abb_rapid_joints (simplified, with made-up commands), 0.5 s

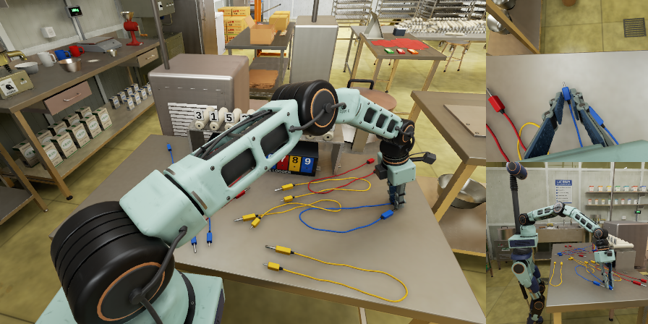R joints 37 73 -21 49 11 43 32, 515 -577 874, 7 -34 -94, -98 -18 -1, 19. Torso joints 425. Base. Camera -110 -181 1465, 79 13 -60, 14 -99 -3
MoveAbsJ [37.5,72.8,-21.0,49.0,11.3,43.2,31.6], v10, fine, tool0;
g_MoveTo 18.9;
Set_torso [425.1];
Set_base [0.0,0.0,0.0];

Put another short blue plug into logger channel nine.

MoveAbsJ [37.4,72.8,-21.0,49.6,11.3,42.8,31.6], v10, fine, tool0;
g_MoveTo 0.0;
Set_base [0.1,0.0,0.0];
